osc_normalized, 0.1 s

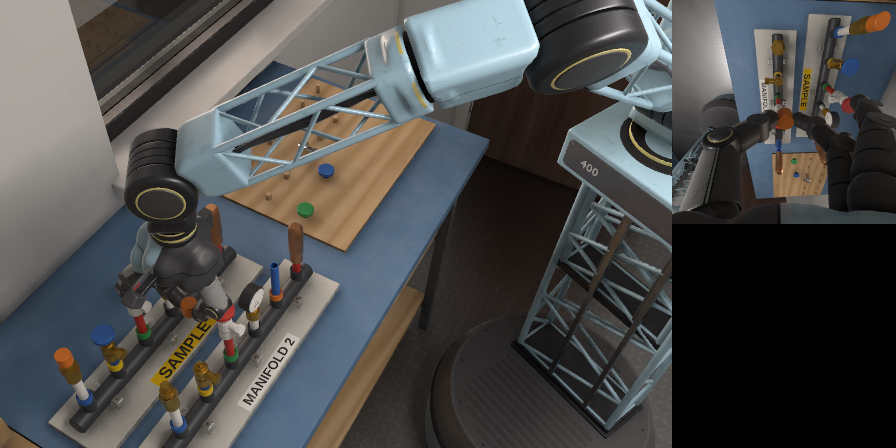R 842 -218 311, 0 -7 -100, 39 -92 6, 16, tips 0 -19 175, 30 95 177, 0 20 177, -30 94 177. Base. Camera 1024 362 1154, -40 -52 -75, -81 59 2

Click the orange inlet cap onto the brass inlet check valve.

[0.108, 0.063, -0.035, -0.001, 0.002, 0.008, 0.99, 0.000, 0.000, 0.000, 0.000, 0.000, 0.000, 0.000, 0.000, 0.000, 0.000, 0.000, 0.000, 0.000, 0.000, 0.000]
